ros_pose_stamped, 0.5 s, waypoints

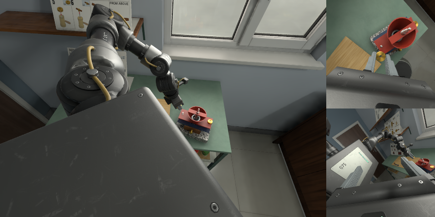R 362 -102 602, -37 93 -7, 88 32 -36, 110. L 398 428 206, 35 -5 -93, -14 -99 0, 25. Head 60 54. Camera 88 63 827, 30 51 -81, 86 -51 0
right_pose: {position: {x: 0.3623, y: -0.1024, z: 0.6018}, orientation: {x: -0.514, y: -0.520, z: -0.272, w: 0.625}}
right_gripper: {position: 0.1100}
left_pose: {position: {x: 0.3984, y: 0.4278, z: 0.2062}, orientation: {x: 0.981, y: -0.071, z: 0.182, w: 0.014}}
left_gripper: {position: 0.0253}
head: {pan: 1.039, tilt: 0.942}

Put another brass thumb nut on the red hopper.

right_pose: {position: {x: 0.3621, y: -0.1023, z: 0.6019}, orientation: {x: -0.515, y: -0.520, z: -0.273, w: 0.625}}
left_pose: {position: {x: 0.4282, y: 0.4205, z: 0.2009}, orientation: {x: 0.968, y: -0.175, z: 0.179, w: 0.034}}
left_gripper: {position: 0.0131}
